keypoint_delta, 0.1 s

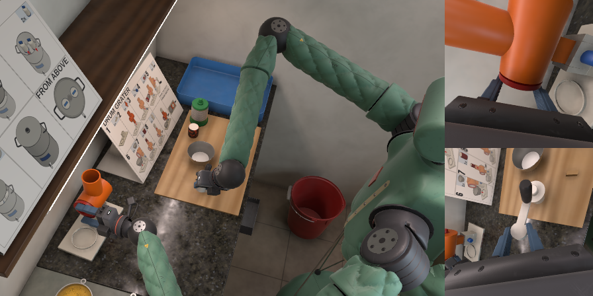R 62 1228 883, -35 85 38, 94 32 15, 31. L -308 1250 762, -93 14 34, 13 99 -5, 60. Camera 1389, 8 76 65, 99 -10 0

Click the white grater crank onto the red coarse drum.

R469479507496506472468504465 L502500504
